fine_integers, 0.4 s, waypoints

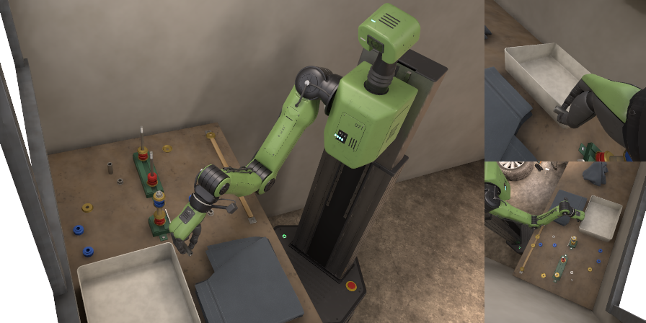R 602 -171 926, 1 8 -100, 98 -17 0, 3, tips 16 33 124, 16 58 126, 7 45 63, -10 43 56. Base. Camera 1164 335 2109, -57 -38 -73, -64 76 11
60170,-17121,92560,-23655,-19837,-905,345,1620,3318,12425,1620,5840,12570,665,4486,6300,-994,4309,5563,0,0,0

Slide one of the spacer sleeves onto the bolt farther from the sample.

59989,-17017,92728,-23648,-19861,-974,0,1733,4574,12026,1796,4640,12150,663,4493,6299,-990,4229,5610,-10132,-360,698
